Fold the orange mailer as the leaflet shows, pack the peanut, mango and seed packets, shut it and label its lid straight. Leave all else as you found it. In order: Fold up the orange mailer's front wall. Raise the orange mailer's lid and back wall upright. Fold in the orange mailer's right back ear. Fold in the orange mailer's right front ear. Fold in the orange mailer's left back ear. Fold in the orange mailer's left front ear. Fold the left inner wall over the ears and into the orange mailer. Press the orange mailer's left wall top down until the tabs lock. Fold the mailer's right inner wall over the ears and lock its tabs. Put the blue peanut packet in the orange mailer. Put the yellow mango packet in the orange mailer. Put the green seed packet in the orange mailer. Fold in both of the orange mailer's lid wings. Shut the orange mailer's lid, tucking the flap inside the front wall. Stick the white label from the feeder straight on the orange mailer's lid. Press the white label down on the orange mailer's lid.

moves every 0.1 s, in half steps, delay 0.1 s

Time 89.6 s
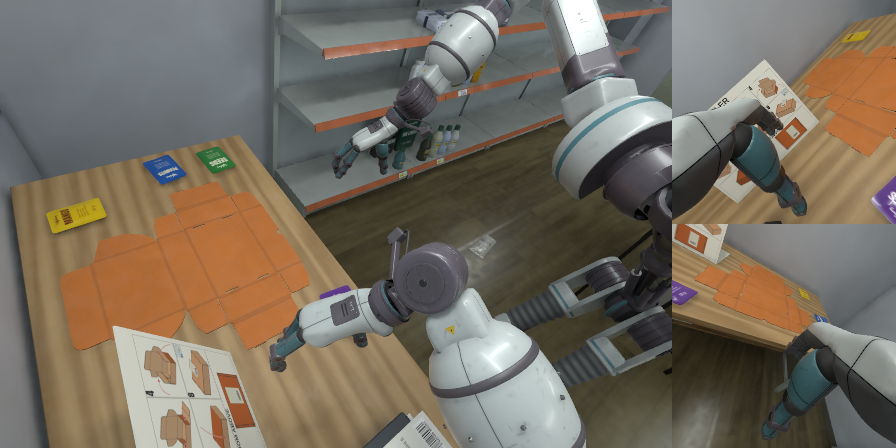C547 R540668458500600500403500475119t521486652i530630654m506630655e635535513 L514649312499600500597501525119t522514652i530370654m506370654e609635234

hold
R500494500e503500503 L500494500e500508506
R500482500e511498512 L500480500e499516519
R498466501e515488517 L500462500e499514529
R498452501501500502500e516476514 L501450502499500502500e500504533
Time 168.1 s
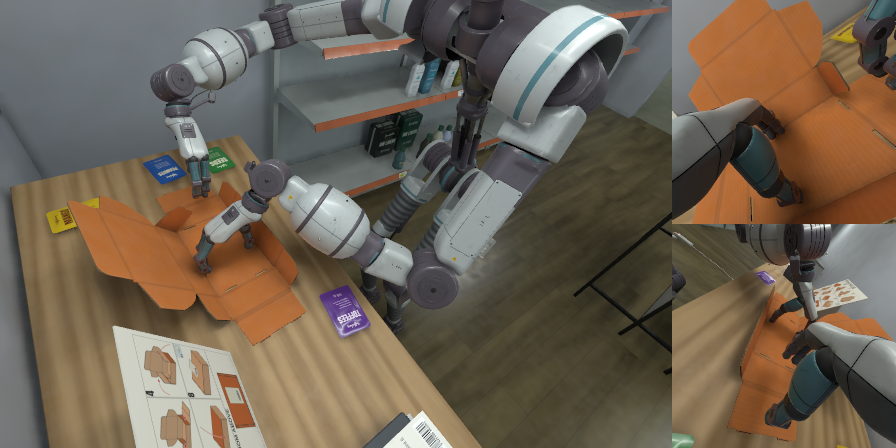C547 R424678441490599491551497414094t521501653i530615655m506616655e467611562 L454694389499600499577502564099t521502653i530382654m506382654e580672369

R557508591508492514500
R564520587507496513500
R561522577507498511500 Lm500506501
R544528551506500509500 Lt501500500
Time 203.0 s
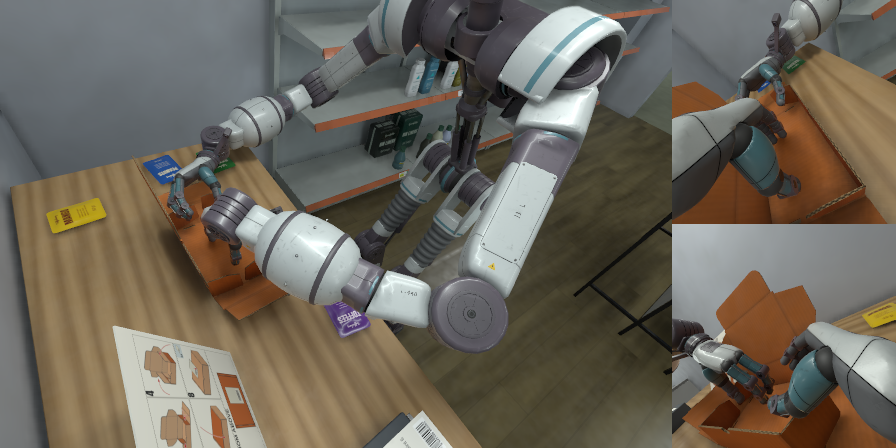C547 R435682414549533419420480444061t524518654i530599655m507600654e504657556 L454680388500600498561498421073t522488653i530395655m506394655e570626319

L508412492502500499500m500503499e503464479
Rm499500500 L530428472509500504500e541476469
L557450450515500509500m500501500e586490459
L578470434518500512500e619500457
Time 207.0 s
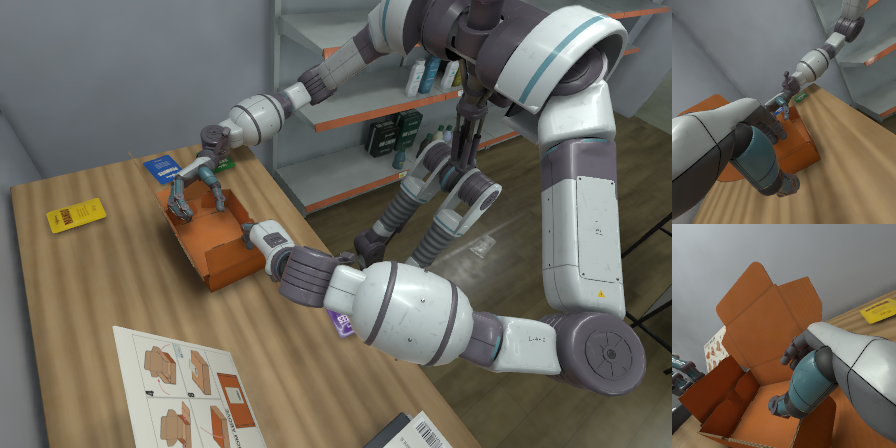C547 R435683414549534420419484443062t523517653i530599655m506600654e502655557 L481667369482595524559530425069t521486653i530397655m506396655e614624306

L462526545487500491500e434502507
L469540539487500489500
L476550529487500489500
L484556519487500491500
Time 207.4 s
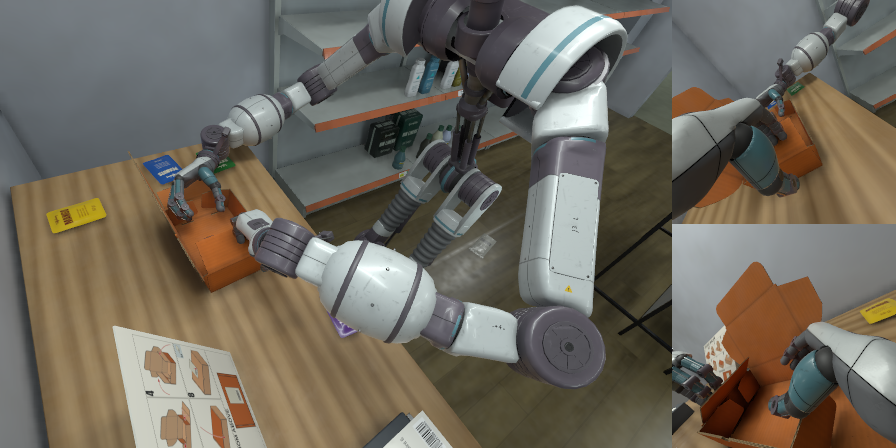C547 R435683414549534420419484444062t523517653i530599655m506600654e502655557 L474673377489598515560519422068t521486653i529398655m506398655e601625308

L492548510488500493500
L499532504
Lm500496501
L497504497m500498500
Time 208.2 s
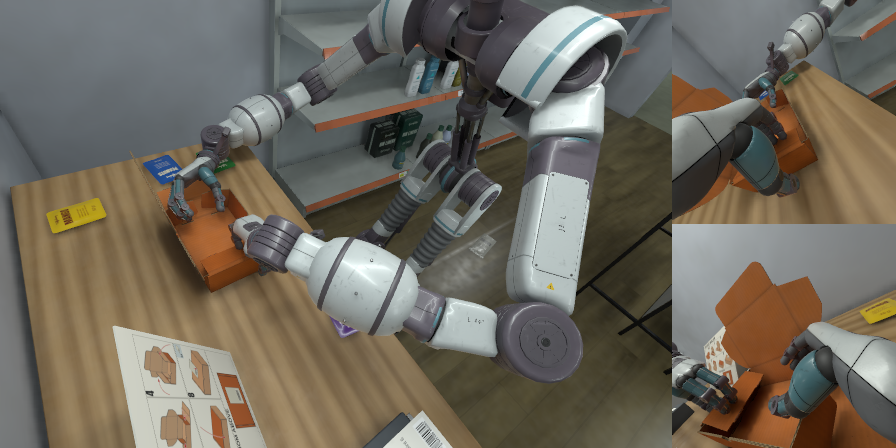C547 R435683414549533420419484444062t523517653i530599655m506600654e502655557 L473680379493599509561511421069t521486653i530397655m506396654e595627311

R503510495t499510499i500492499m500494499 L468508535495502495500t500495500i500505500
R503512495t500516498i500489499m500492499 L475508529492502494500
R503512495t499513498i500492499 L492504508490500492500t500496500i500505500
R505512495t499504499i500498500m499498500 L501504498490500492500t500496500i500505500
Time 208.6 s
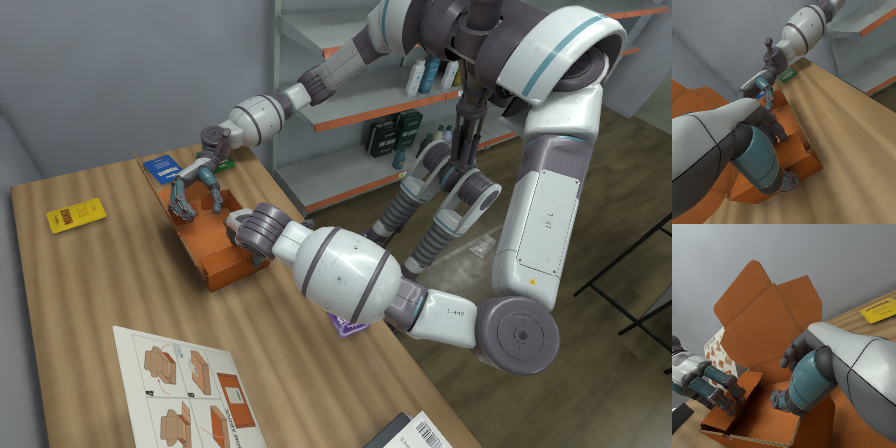C547 R435683414549533420419484444039t523532652i530588654m507593654e502656557 L469682384497600504561505421062t521482653i529402655m506396654e587627313

R507512494t499496500i500503500 L502506493492500494500i500505500
Rt498492501i500504500m499501500 L502510493t500497500i500506500
Rt498492501i500504500 L503512495t500497500
Rt498493501i500503501m499501501 L505514495t500497500i500506500
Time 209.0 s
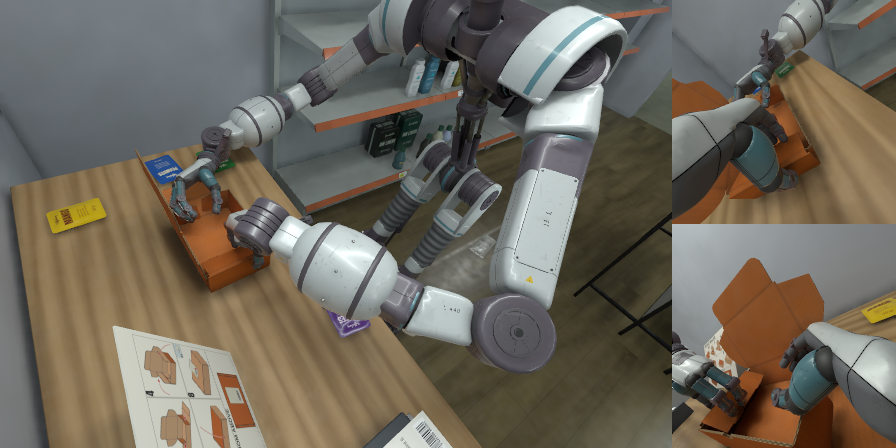C547 R435683413549534420419484444045t523528653i530592654m507594654e502656557 L470683383500600501561501421057t522478653i529405655m506396654e586627313

L504514493t500497500i500501500
Rt498496500i500502500 L504514493t500497500
Rt498496500m499500500 L504514493t500497500
L502514493t500497500
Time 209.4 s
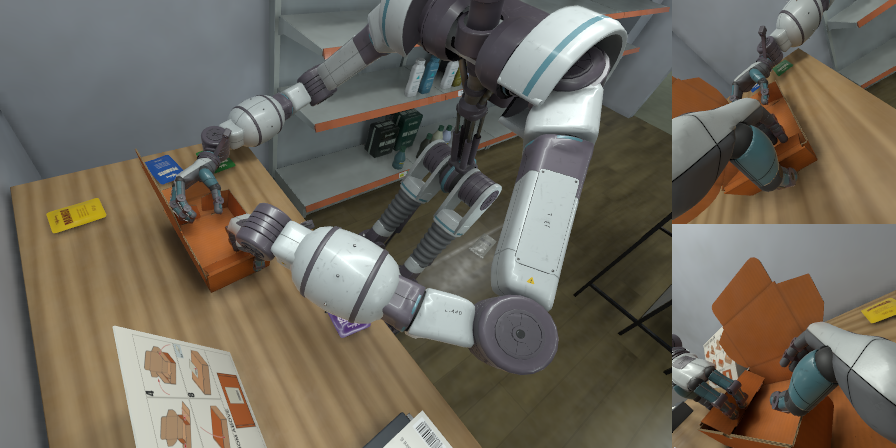C547 R436683413549534420419484443050t523524653i530594654m507596655e502656557 L470685382500600501561501421054t522475653i529405655m506396654e587628313

L502512493t499497500
L502510493t499497500
L502512493t500497500
L502512493t500497500
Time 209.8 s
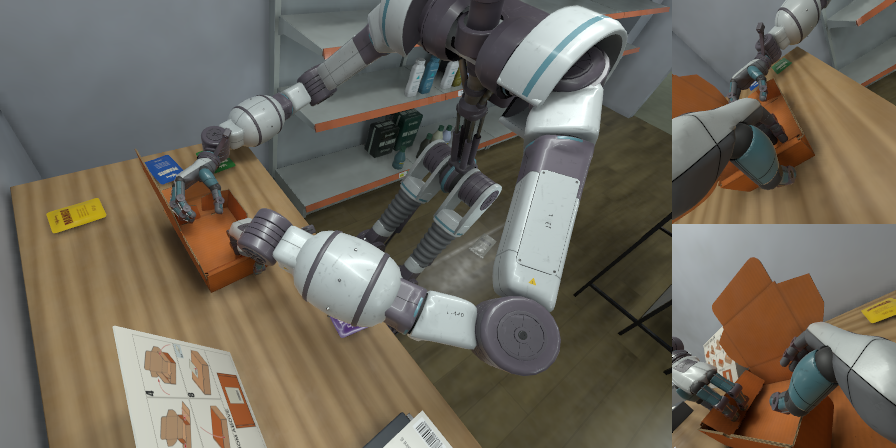C547 R436683413549534420419484443052t523523653i530595654m507596655e502656557 L471687380500600500561501421050t521471653i529405655m506396654e588628313

L505510495t500497500
Rt498497500 L503508495t500497500
L503506495t500497500e501492496
L502506493t500497500e501492496
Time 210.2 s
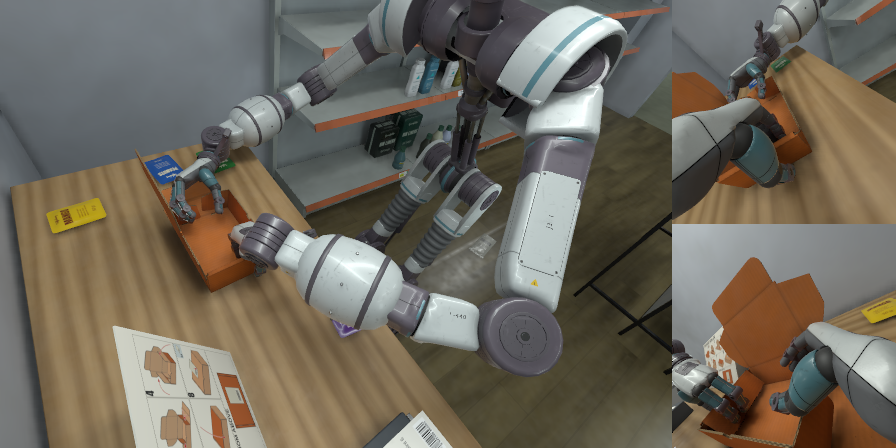C547 R436683413549534420419484443053t523522653i530595654m507596655e502656557 L472689380500600501561501421047t522468653i529405655m506396654e589629313

L502504493t500497500
L503504495499500498500t500497500
hold
L499502498502500501500t500498500
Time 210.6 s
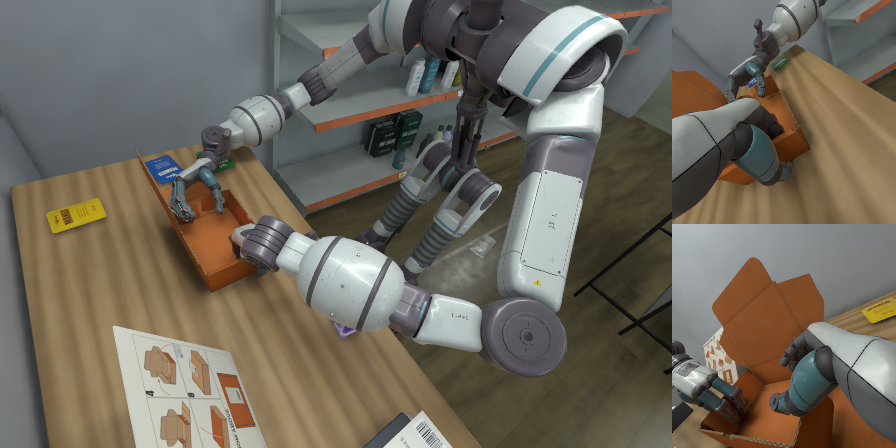C547 R436683413549534420419484443053t523522653i530595654m507596655e502655557 L473689379500600500561500421043t522464653i529404655m506396654e590627312

L499500498505500505500t500497500
L501500496508500506500
L501502496508500508500t499497500
L503502495510500508500t499497500
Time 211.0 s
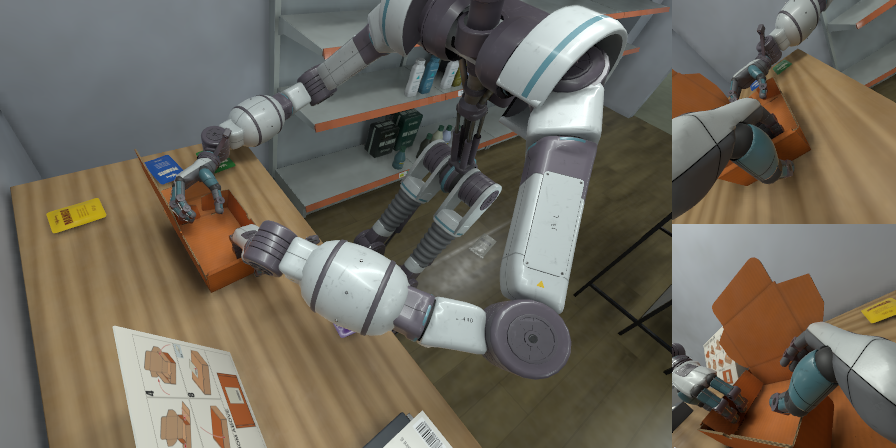C547 R436683413549534420419484443053t523522653i530595654m507596655e502655557 L473689378496600505561507421040t522461653i529404655m506396654e593629312

L501500496510500508500i500503499
L501500496510500506500t500497500
L501502496508500506500t500497500i500502499
L501502496508500506500t500497500i500501500
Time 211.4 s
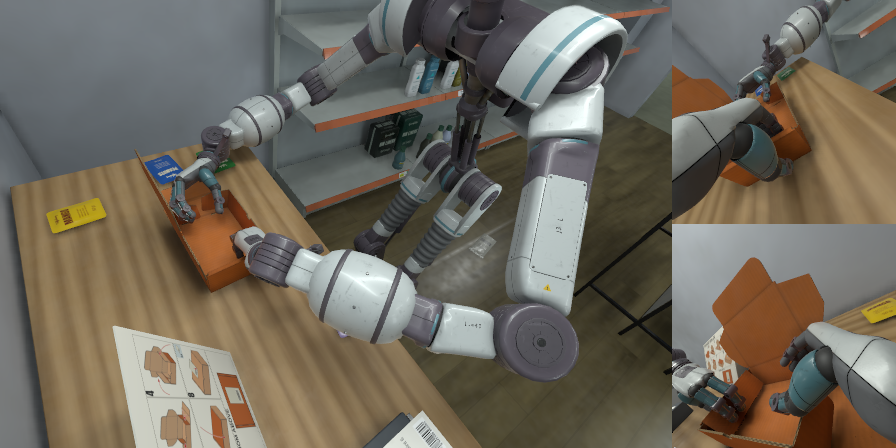C547 R436683413549534420419484443053t523522653i530595654m507596655e502655557 L473689378492599511560514421037t521458653i530404655m506396654e596630312

L501502496508500506500t500497500i500501500
L501500496510500508500t500497500i501500500
L503502495510500506500t500497500i500501500
L501502498505500505500t500497500i500501500
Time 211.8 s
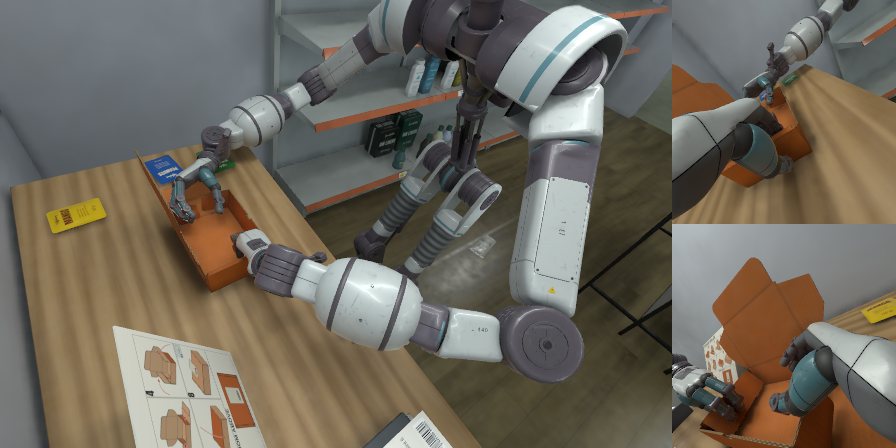C547 R435683413549534420419484443053t523522653i530595654m507596655e502655557 L473689378487598518559522423035t521454653i530401655m506396654e600632313

Lt500497500i500501500
Lt500497500i500501500
L499502498499500498500t500497500i500501500
L498504501494500493500t500497498i500504499m500502500
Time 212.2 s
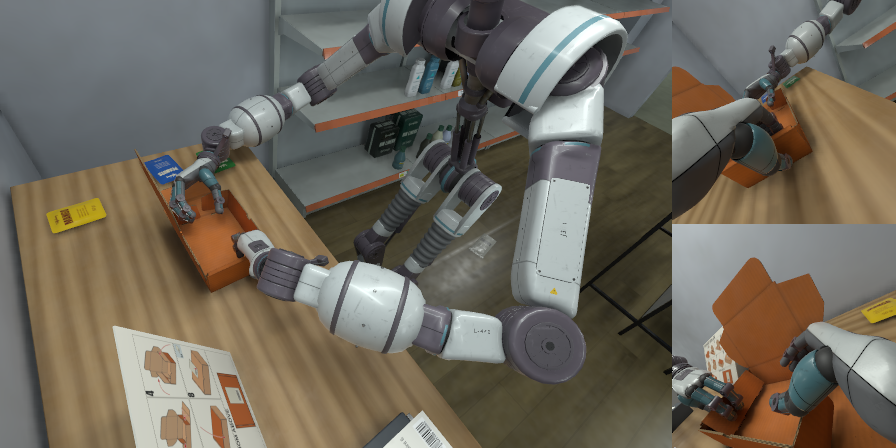C547 R436683413549534420419484443053t523522653i530595654m507596655e502656557 L473689378485597519559524423032t522451654i530400655m506396654e602633313

L497504503489502490500t501487494i500512498m500506499
L495504505485502489500t502479490i500518497m500509498
L495504505484500488500t503479491i500517498m500508499
L493502506484500488500t503480491m500505499
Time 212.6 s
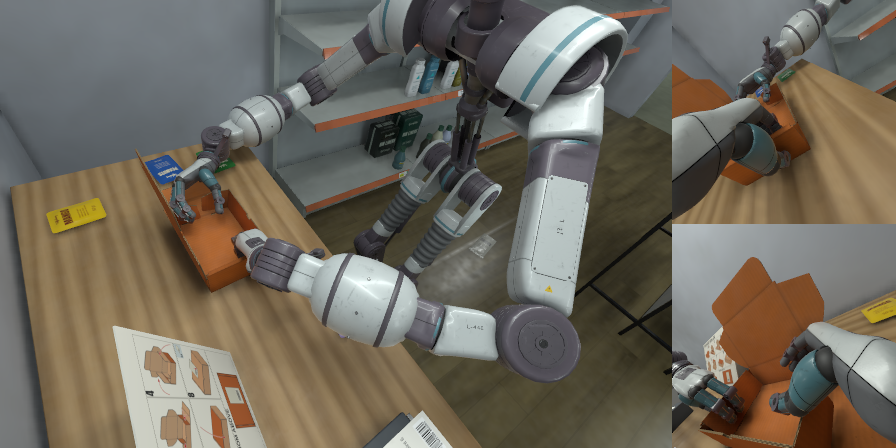C547 R436683413549534420419484443053t523522653i530595654m507596655e502656557 L474690378492599511560514421016t522443650i530410653m506404653e598631313

L492504508484500488500t502481492m500503500
L492508508484500488500i499511498m500503500e463484499
L494512508484500488500t502482493
L494514508484502488500m500502500
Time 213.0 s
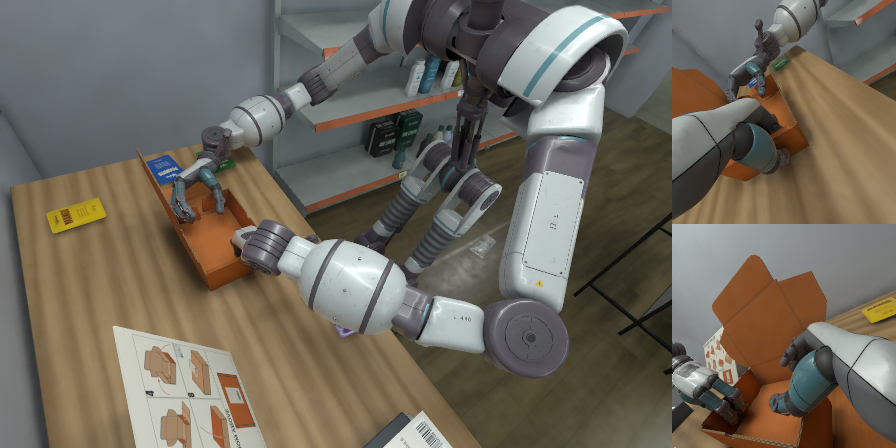C547 R436683413549534420419484443055t523521653i530595654m507596655e502656557 L473690378500600500561500421010t522440650i530412653m506408653e591628312

L494518508485502489500
L494514508492500494500t502482492i500511498
R499512498 L495510505500500500500
hold
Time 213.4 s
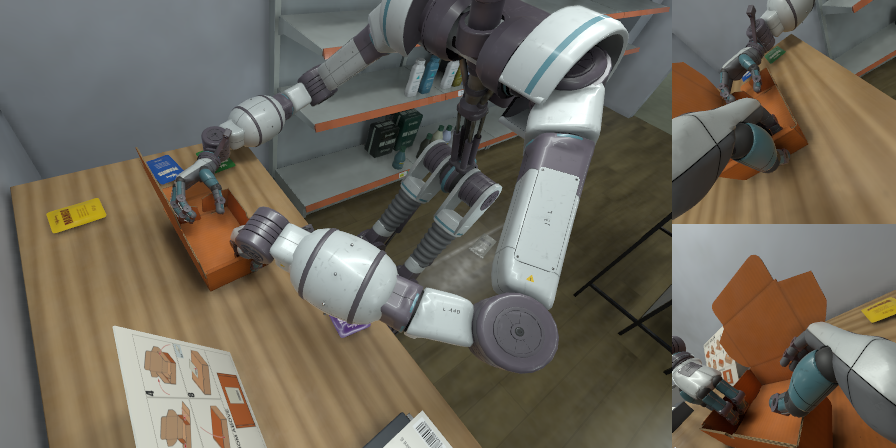C547 R436684413549534420419484443055t523521653i530595654m507597655e502656556 L473690378505600493561492421009t522441651i529413653m506410653e585626313

hold
L495506505
hold
L495508505502500499500
L497506505505500503500
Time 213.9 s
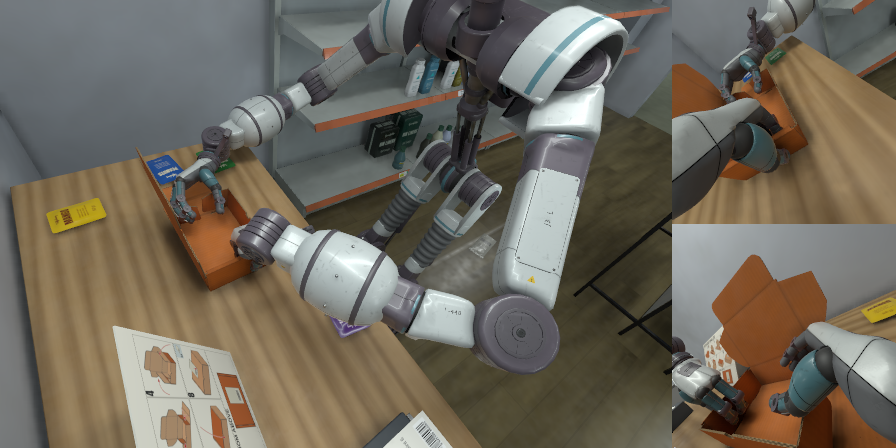C547 R436684413549534420419484443055t523521653i530595654m507597655e502656557 L473690378504600494560493421009t522441651i530413653m506410653e586626313

L499504502510500506500t503479491i500514497m500503500
L499504502510502508500
L499502502511502510500
L499500502513500509500t502481492i500514497m500503500
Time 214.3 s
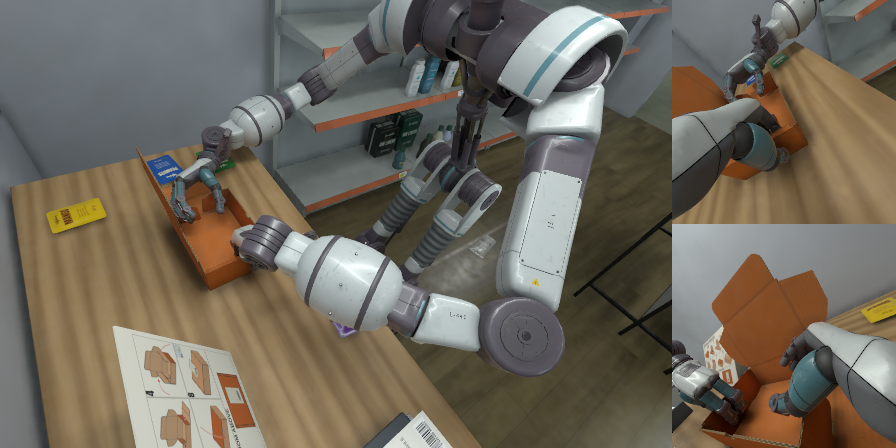C547 R436684413549534420419484444055t523520653i530595654m507597655e502655557 L473690378501600499561499420004t522437650i530414654m506411653e589628312

L499498502513500509500m500502499
L498498501513502509500i500515496
L498498501513502509500
L498498501513500509500
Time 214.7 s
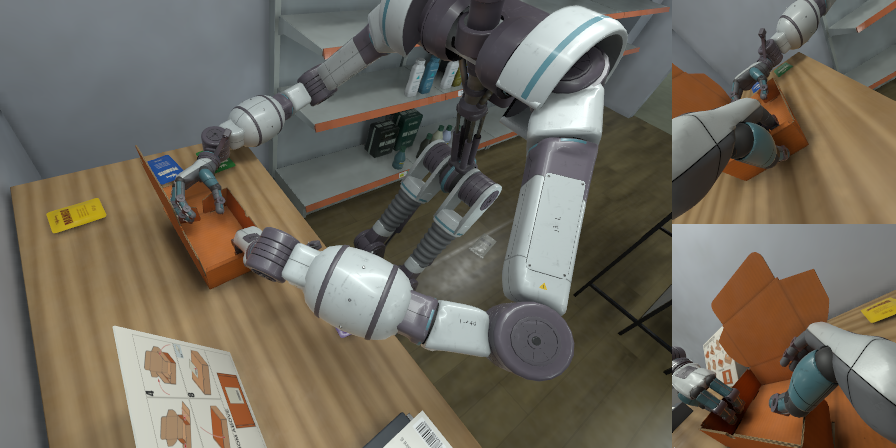C547 R436684413549534420419484444055t523520653i530595654m507597655e502656557 L473690378494600508560510421004t522437651i530413654m506412653e595630312

L499496502511500510500
L501498502513500509500
L498498501513500509500
L498500501
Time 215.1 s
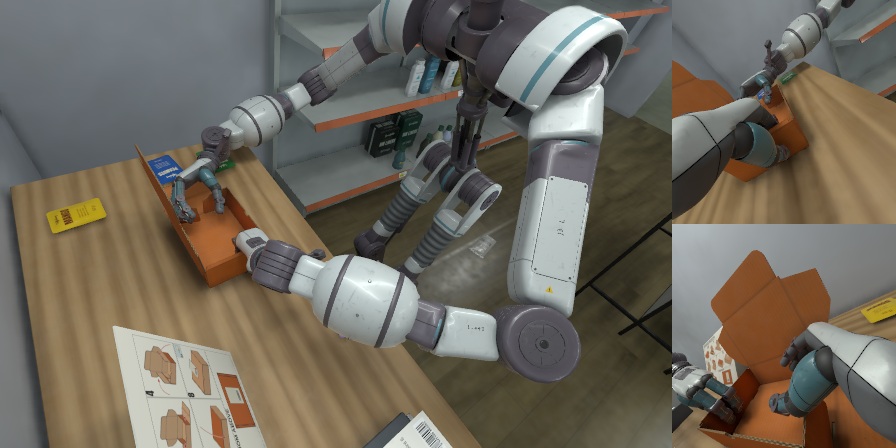C547 R435684413549534420419484444055t523520653i530595654m507597655e502656557 L473689378488598516559520422004t523436650i530413654m506411653e599632313

hold
hold
hold
L495500503495502497500e486488495
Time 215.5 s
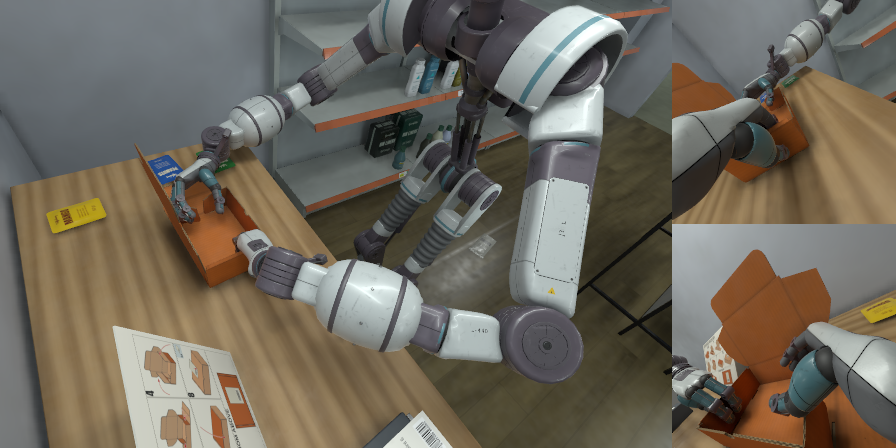C547 R435684413549534420419484444055t523520653i530595654m507597655e502656557 L473689378486597518559523422004t523435650i530412654m506411653e601633313

L493502506490502492500
L493500506487500489500
L494502508486500487500
L492502508485500489500
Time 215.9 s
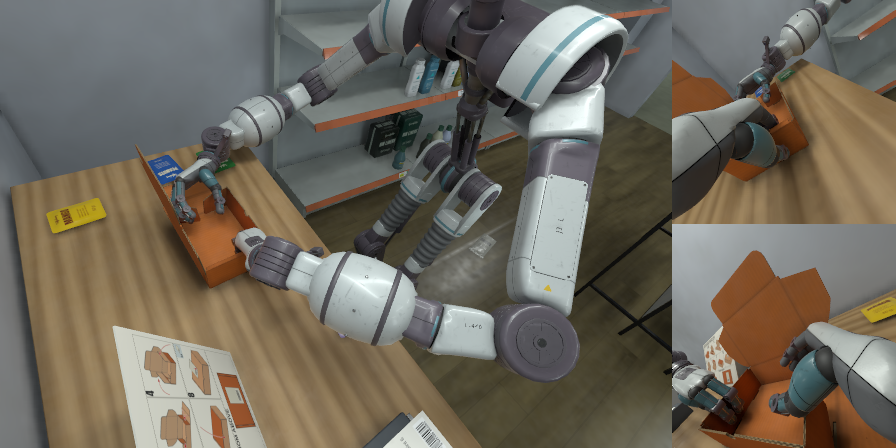C547 R436684413549534420419484444055t523520653i530595654m507597655e502656557 L473690378492599511560513421004t523436650i530412654m506411653e597630312

L492504508485500489500
L494506508485502489500
L494508508484502488500
L494512508484500488500
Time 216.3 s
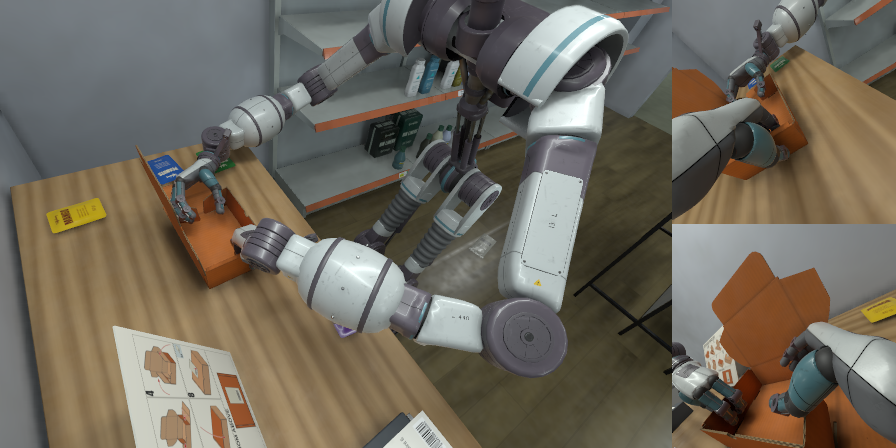C547 R436684413549534420419484444055t523520653i530595654m507597655e502656556 L473690379501600498560498420004t523437651i530413654m506412652e588627313

L494516508487500489500
L495512505
L497508505500500500500t502480490i499513497
L497508505502500501500
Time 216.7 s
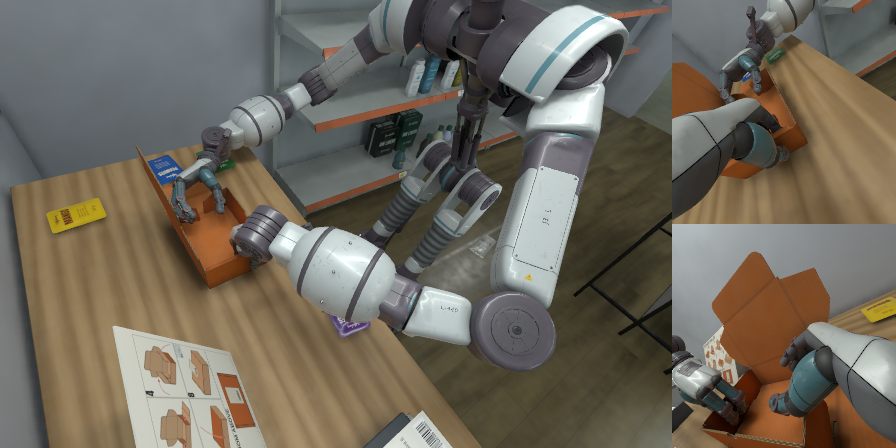C547 R436684413549534420419484443055t523521653i530595654m507597655e502656556 L472690379504600494560492421004t522438651i530414653m506413652e585626313

hold
hold
Lt501489496i500507499m500501500
L495506505t500499500i501500500m500500501
Lt500501500i500499500m500499500
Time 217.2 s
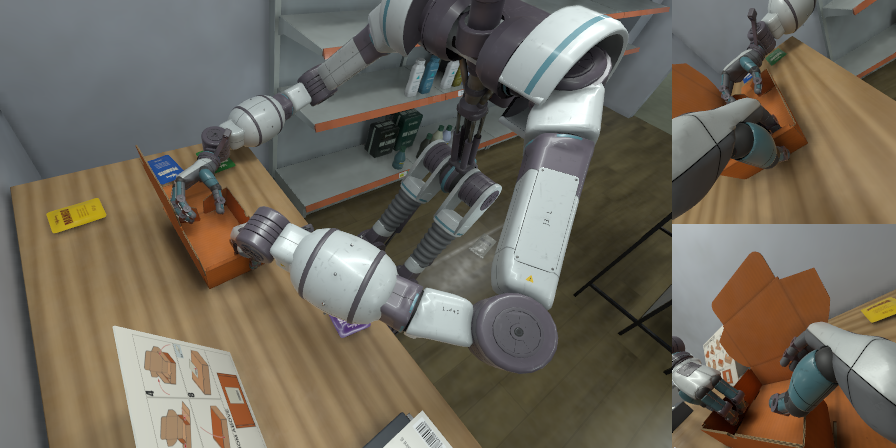C547 R436684413549534420419484443055t523521653i530595654m507597655e502656557 L473690379504600494561493421005t522438651i529414653m506413652e586626313

hold
Lt500499499i500499500m500498500
Lt500499499i500499500m500498500
Lt500503499i500495500m500495500
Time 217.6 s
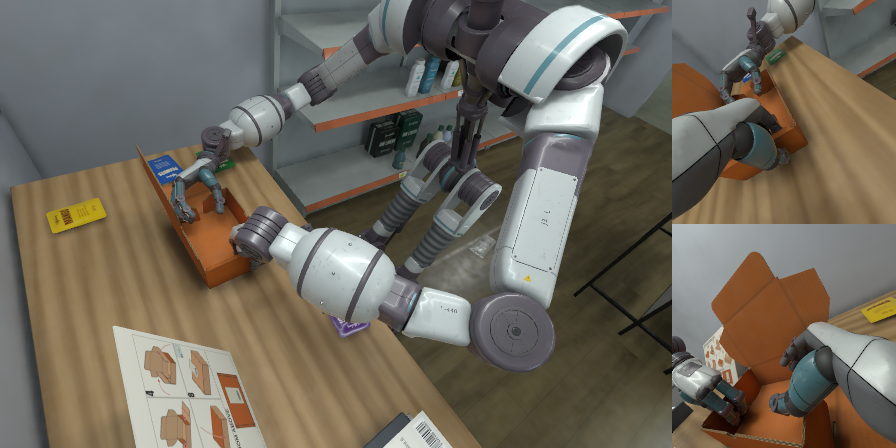C547 R436684413549534420419484443055t523521653i530595654m507596655e502656557 L472690380504600494560493421010t522442652i530412654m506411652e585626313

Lt500514500i500489501m500490501
Lt500524500i500485501m500488502
Lt500525500i500486500m500490501
Lt500518501m500494501
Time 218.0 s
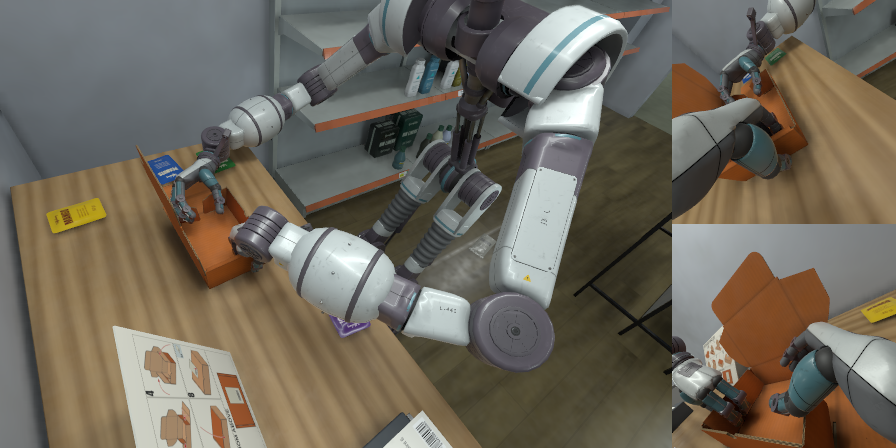C547 R435684413549534420419484443055t523521653i530595654m507596655e502656557 L472690380504600494560493421034t522455652i530400655m506401654e585626313

Li500501500m500496500
Li500506500
Li500507500m500499500
Lm500501500
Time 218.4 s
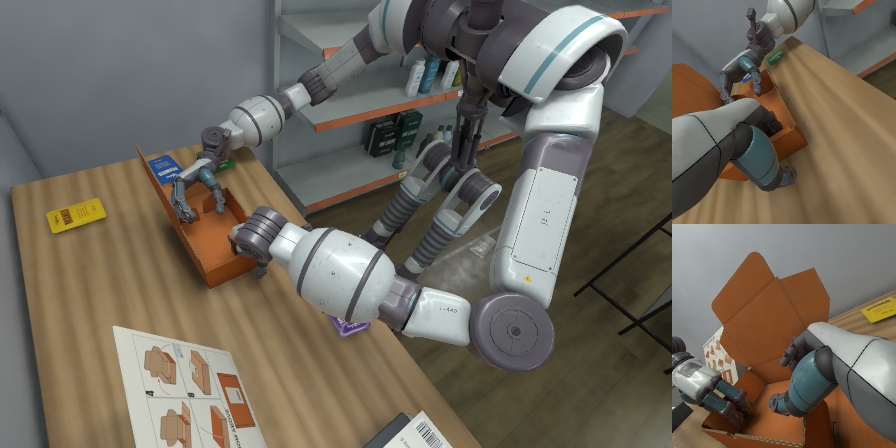C547 R436684413549534420419484444055t523521653i530595654m507596655e502656557 L472690380504600494560493421058t522473653i530395654m506394654e585626313

Li500505500m500503500
Lm500504500
Li500504500m500504500
Li500504500m500503500
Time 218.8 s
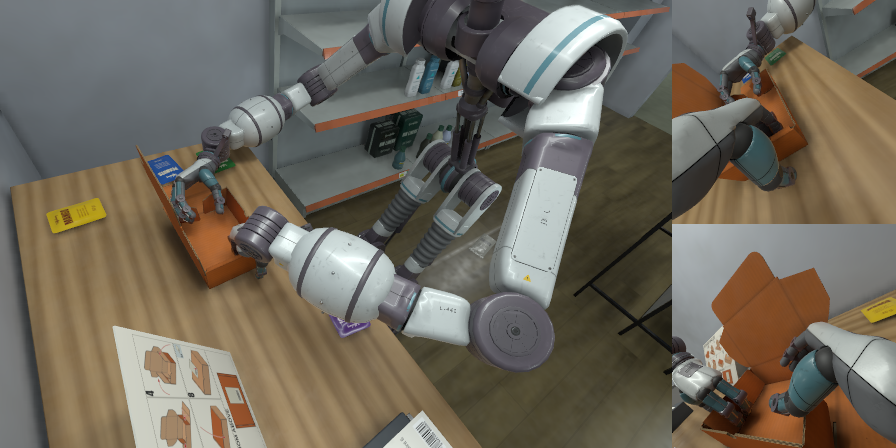C547 R436684413549534420419484444055t523521653i530595654m507596655e502656557 L472690380504600494560493421055t522473653i530399654m506396654e585626313

Lm500503500
Lm500503500
hold
Lm500502500
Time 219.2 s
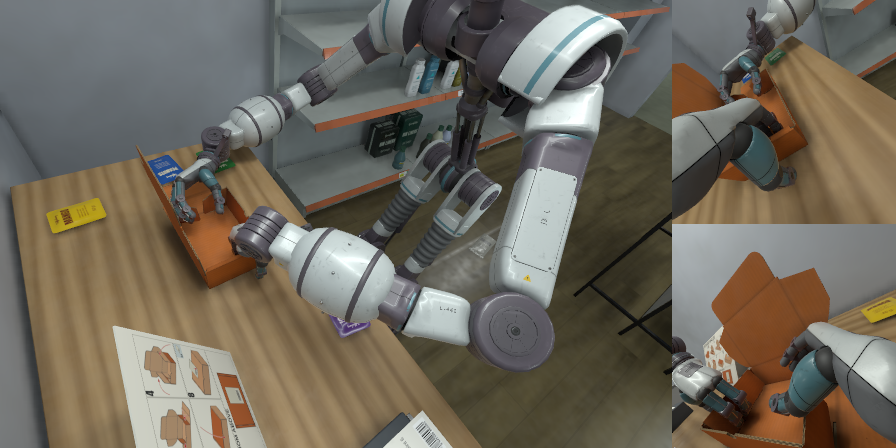C547 R436684413549534420419484444055t523521653i530595654m507596655e502656557 L472690380504600494560493421053t522473653i530400654m506400654e585626313

hold
Li500502501m500502500
Li500501501
hold
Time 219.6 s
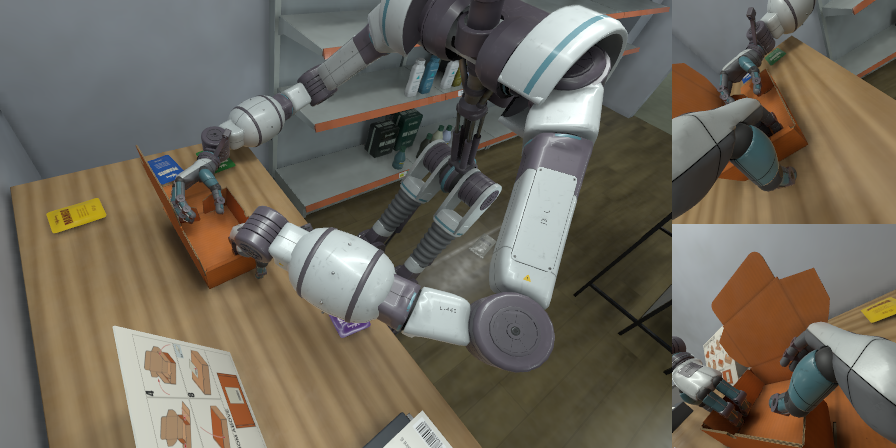C547 R436684413549534420419484444055t523521653i530595654m507596655e502656557 L472690380504600494560493421052t522473653i530401655m506401654e585626313

hold
hold
Li500500499
hold
Li500499499
hold
Li500499500
hold
Li500501500m500502500
Li500502500
Li500503500
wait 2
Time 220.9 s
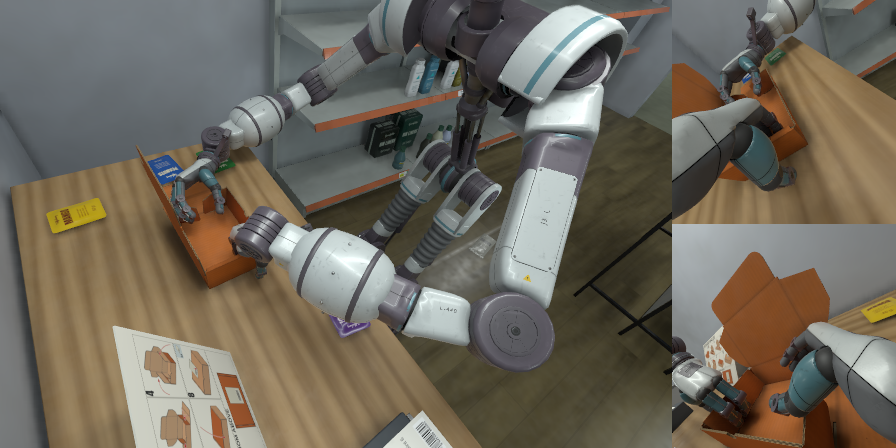C547 R436684413549534420419484443055t523521653i530595654m507596655e502656557 L472690380504600494560493421051t522473653i530402654m506402655e585626313

Lm500501500
Li500502500
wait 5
Lm500500499
hold
Li500502500
hold
L498500501m500500501
hold
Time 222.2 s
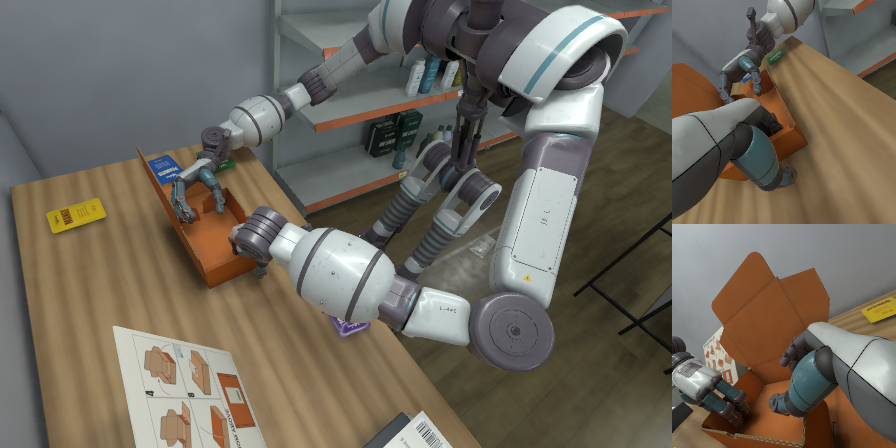C547 R436684413549534420419484443055t523521653i530595654m507596655e502656557 L472690380504600494560493421050t522473653i530403655m506402654e585626313

hold
L498500501i500502501
L498498501
L498484499
L495458497m500501500e493478487
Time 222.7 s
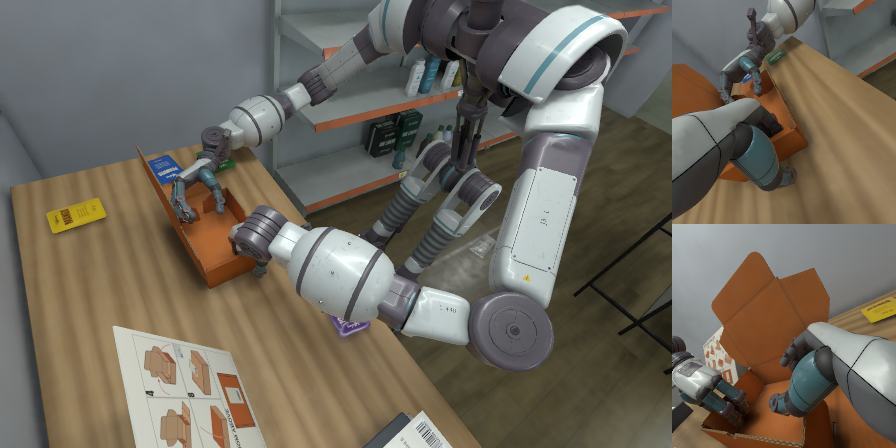C547 R436684413549534420419484443055t523521653i530595654m507596655e502656557 L472690380504600494560493421050t522473653i530403656m506402655e585626313

L492436494i500502499e490468484
L492430492502500499500m500502500e492468486
L490438486504500501500m500502500
L487452474507500504500
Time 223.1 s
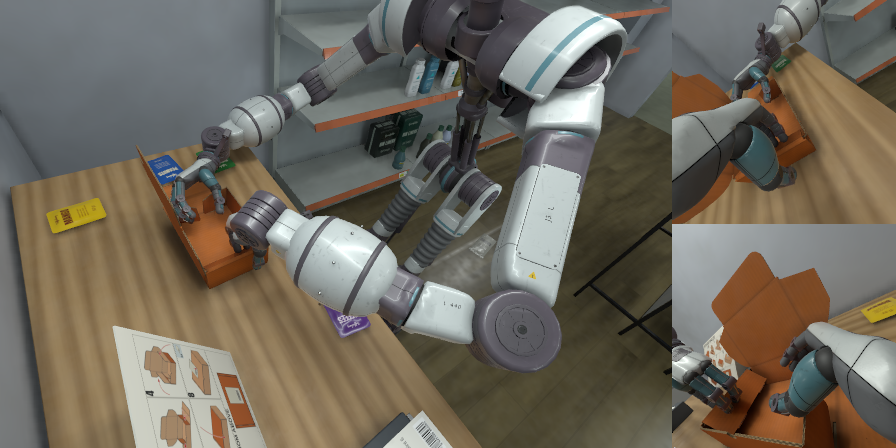C547 R436684413549534420419484443055t523521653i530595654m507596655e502656557 L471678380504600495560493420049t522473653i530404655m506403655e583621311

L490474470508500506500m500501500
L497492474507500504500m500501500
L504508483i500499500m500502500
L504520491m500502500
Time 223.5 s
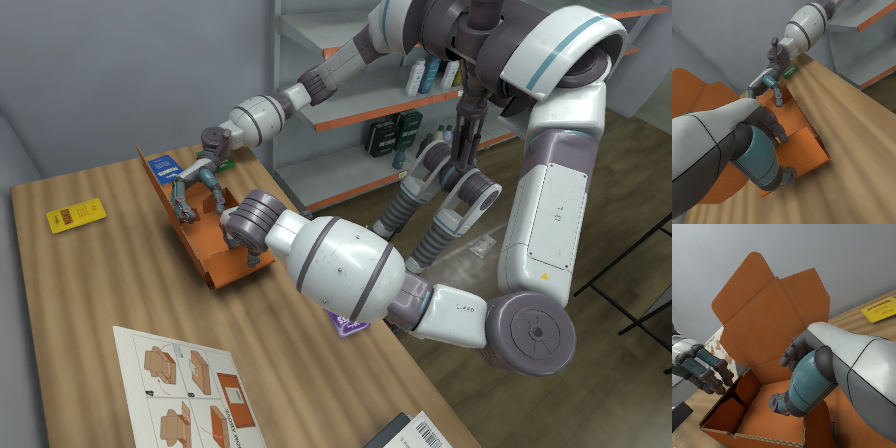C547 R436684413549534420419484443055t523521653i530595654m507596655e502656557 L469671374500600500560499420048t522473653i530405655m506405655e586619309

L501524496m500503500
L499524498m500503500
L499524496m500503500
L499530496i500501500m500503500
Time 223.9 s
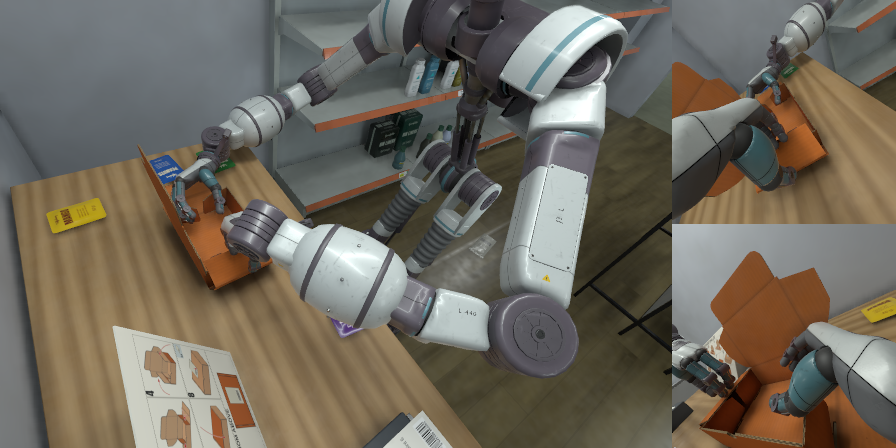C547 R436684413549534420419484443054t523521653i530595654m507596655e502656556 L470675374500600501560501420047t522473653i530403654m506409655e588621309

L501536496
L501542496m500501500
L503538495i499501501
L503526495
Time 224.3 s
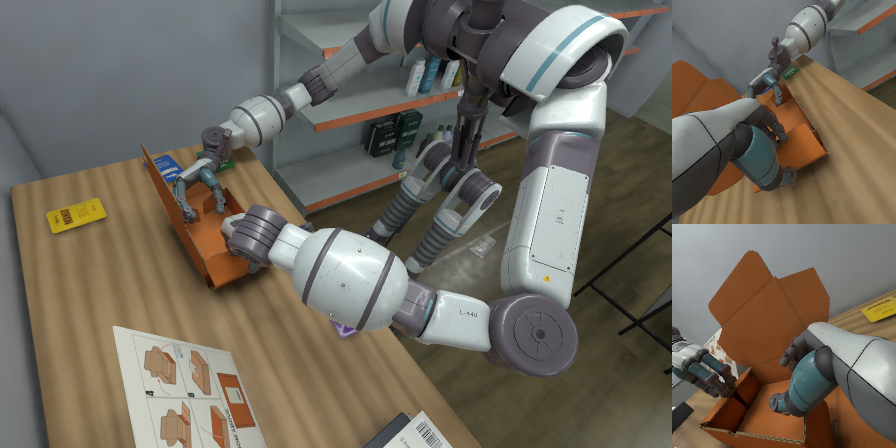C547 R436684414549534420419484443054t523521653i530595654m507596655e502656556 L469675374498600504560504420045t522473653i530404654m506411654e589622310

L503514495m500499500
L501504496
L499486498i500503501
L498464499e489472488
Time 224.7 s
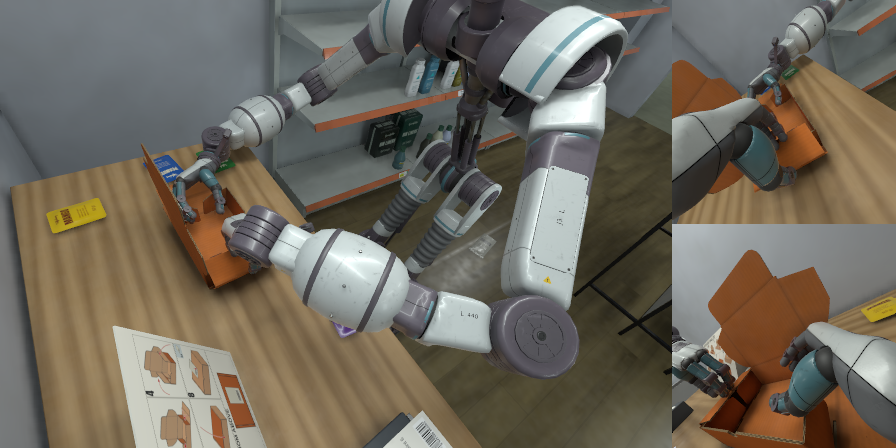C547 R436684413549534420419484443054t523521654i530595654m507596655e502656557 L470675373499600502560502420046t522473653i529403655m506410654e588621309

L498446499
L498440499
L499456502i500500499
L498480501i500501499
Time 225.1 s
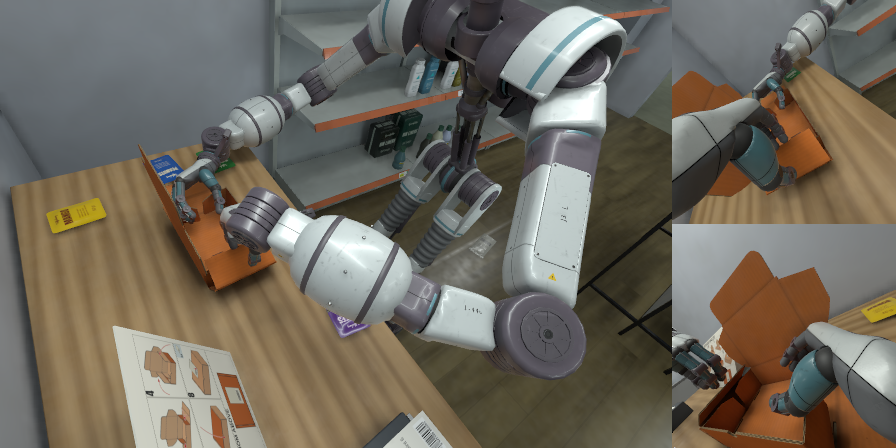C547 R436684413549534420419484444054t523521653i530595654m507596655e502656557 L470664373500600500560500420045t522473653i529406655m506410654e586615307

Li500501500
Li500502500
Li500503500
Li500503500
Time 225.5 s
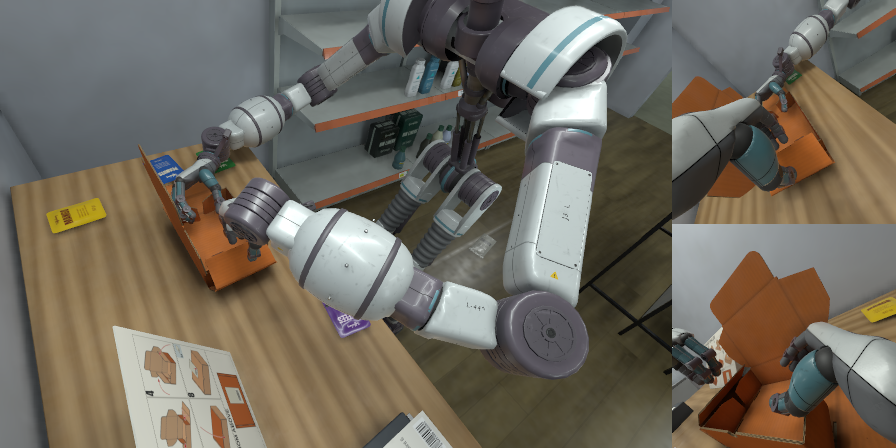C547 R436684413549534420419484444054t523521653i530595654m507596655e502656557 L470663373500600500560500420044t522473653i529408655m506410654e586615307

Li500503500
L498502501
hold
L498504501
hold
L498502501
L499502502502500501500t499503500i500498500m500498500
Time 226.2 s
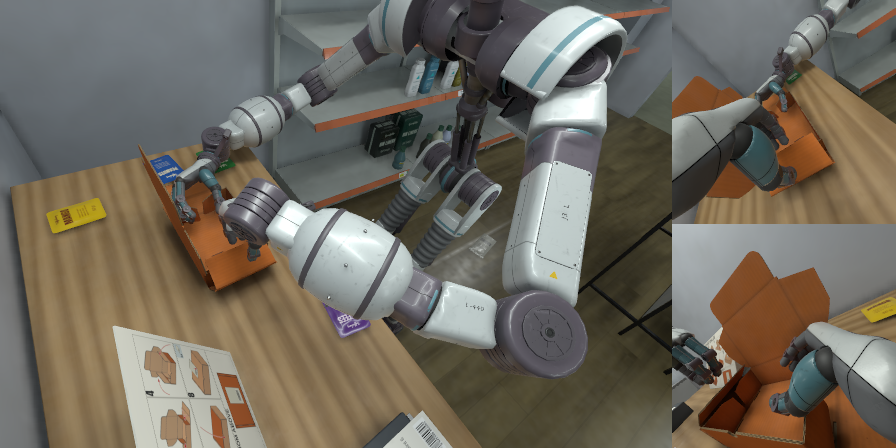C547 R436684413549534420419484444054t523521653i530595654m507596655e502656557 L470663373500600500560500420042t522473653i529411655m506410654e586615307

L504510509513500509500t499506500i500494500m500495500
L508520516523500519500t500507500i500494500m500494500
L511526518529500524500
L511524518529500524500t500502500
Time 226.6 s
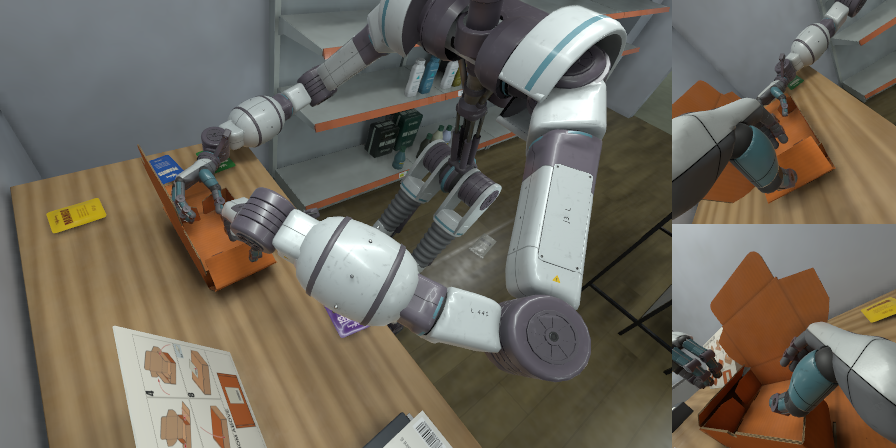C547 R435684413549534420419484444054t523521653i530595654m507596655e502656557 L470664376494599509560511421052t521478653i529406655m506406654e591620307

L511524518528500522500
L510522514525500518500
R502510499 L513518501518500514500
L515514488511498510500e536512503
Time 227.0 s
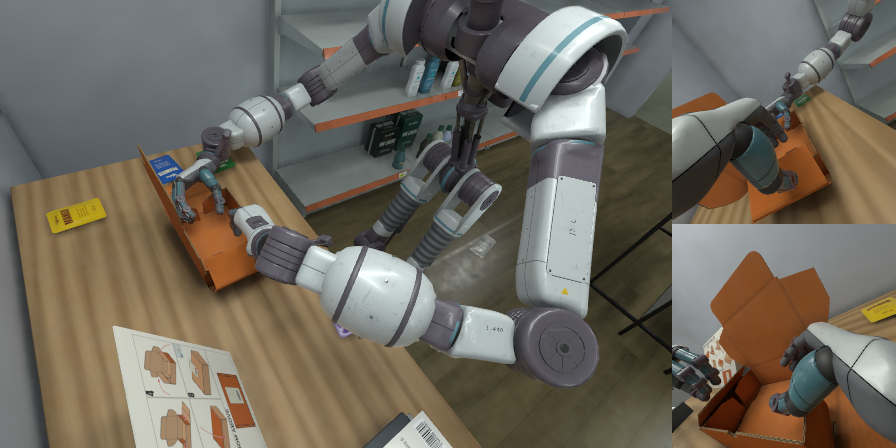C547 R436684413549534420419484444054t523521653i530595654m507596655e502656557 L472669380478593529556537426056t521480653i529404655m506404654e605631311

L521520476507498504500
L522530474507500504500
L514530482508500506500
L502524493510500508500
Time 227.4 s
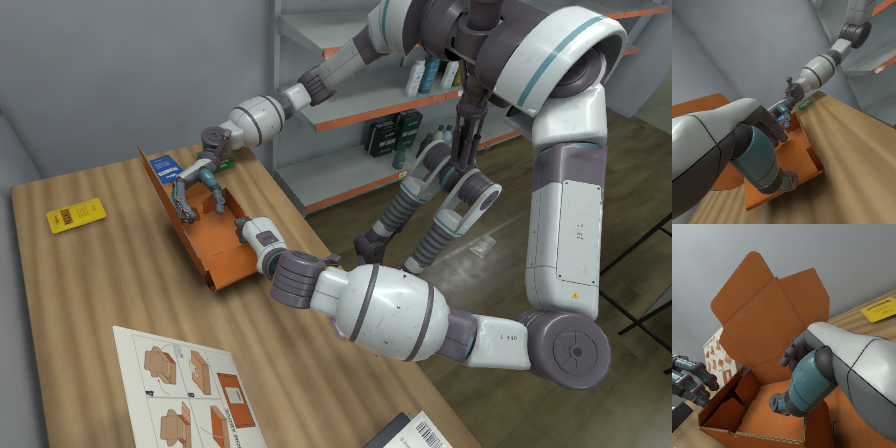C547 R436684413549534420419484444054t523521653i530595654m507596655e502656557 L476674376474590535554544428056t521480653i529404655m506404654e612634312

L490522509518500512500
L481524523523500517500
L475526531521500515500
L470524537511500510500
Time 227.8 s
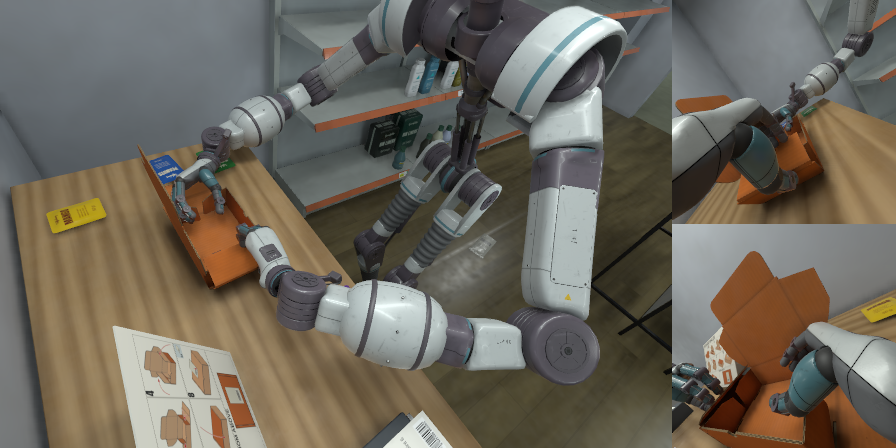C547 R436684413549534420419484444054t523521653i530595654m507596655e502656557 L475677378467583544550556434056t521480653i529404655m506404654e614641318

L472516536495500497500e466498503
L477508531479500485500
L481498522472500478500
L486500516471500476500
